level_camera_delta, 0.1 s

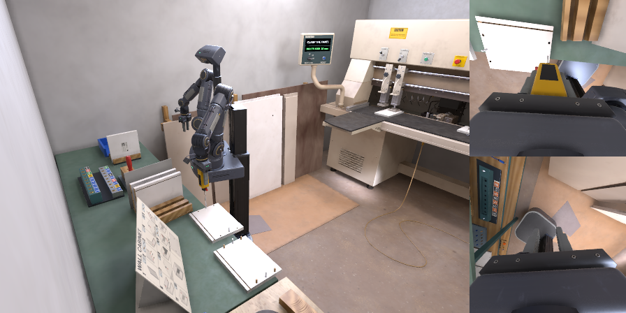R -398 789 2163, 0 100 0, 47 0 88, 34. L -169 749 1282, 1 100 0, -57 0 82, 42. Base. Camera 946, 0 43 90, 100 1 0

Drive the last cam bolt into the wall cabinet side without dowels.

R500500500 L500506500499501501490 B500500500
